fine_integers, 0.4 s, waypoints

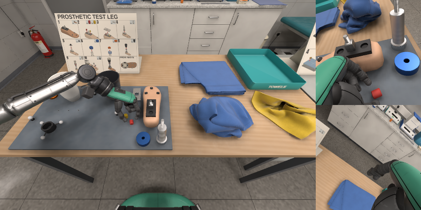R 602 -108 1296, 0 0 -100, 100 0 0, 96, tips 15 -9 124, 23 103 125, 6 103 126, -10 40 66, -22 39 60. L 435 111 836, -33 -9 -94, -25 97 -1, 17, tips 15 -24 124, 15 -70 126, 6 -44 74, -10 -40 66, -22 -39 59. Base. Head 0 42. Camera 147 0 1267, 64 0 -77, 0 -100 0
60171,-10764,129596,-22199,-22203,22,9600,1517,-903,12399,2350,10258,12539,606,10289,12556,-987,4028,6608,-2162,3919,5969,43451,11083,83593,3502,-27728,733,1742,1499,-2437,12445,1520,-6963,12555,643,-4395,7419,-968,-4045,6587,-2160,-3879,5933,0,0,0,3,7318

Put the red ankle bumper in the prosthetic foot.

60193,-10794,129587,-22199,-22203,21,9577,1522,-888,12440,2369,10240,12536,612,10260,12582,-992,4033,6591,-2144,3929,5970,43090,10929,82469,3623,-27711,754,1744,1490,-2449,12444,1500,-7020,12590,639,-4363,7347,-970,-4047,6603,-2122,-3927,5865,25,-17,2,4,7316
